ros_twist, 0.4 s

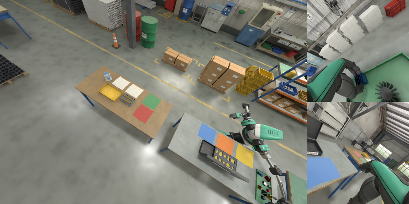R 498 -250 316, 43 0 -90, 90 0 43, 96, tips 15 -12 123, 21 106 124, 4 106 125, -13 107 122, -28 104 102. L 221 901 32, -1 0 -100, -44 -90 0, 25, tips 15 -31 123, 24 -70 125, 6 -72 124, -10 -40 62, -21 -39 56. Base. Camera 1999 286 1737, -13 -49 -86, -99 4 12

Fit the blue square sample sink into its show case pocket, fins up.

right_twist: {linear: {x: 0.000, y: 0.000, z: 0.000}, angular: {x: 0.00, y: 0.00, z: 0.00}}
right_gripper: {position: 0.096}
right_thumb: {thumb_x: 0.000, thumb_y: 0.000, thumb_z: 0.000}
right_index: {index_x: 0.000, index_y: 0.000, index_z: 0.000}
right_middle: {middle_x: 0.000, middle_y: 0.000, middle_z: 0.000}
right_ring: {ring_x: 0.000, ring_y: 0.000, ring_z: 0.000}
right_little: {little_x: 0.000, little_y: 0.000, little_z: 0.000}
left_twist: {linear: {x: -0.001, y: 0.000, z: 0.009}, angular: {x: 0.00, y: 0.00, z: 0.00}}
left_gripper: {position: 0.010}
left_thumb: {thumb_x: 0.000, thumb_y: 0.000, thumb_z: 0.000}
left_index: {index_x: 0.000, index_y: 0.000, index_z: 0.000}
left_middle: {middle_x: 0.000, middle_y: 0.000, middle_z: 0.000}
left_ring: {ring_x: 0.001, ring_y: -0.002, ring_z: -0.010}
left_little: {little_x: -0.001, little_y: -0.002, little_z: -0.008}
cmd_vel: {linear: {x: 0.000, y: 0.000}, angular: {z: 0.000}}
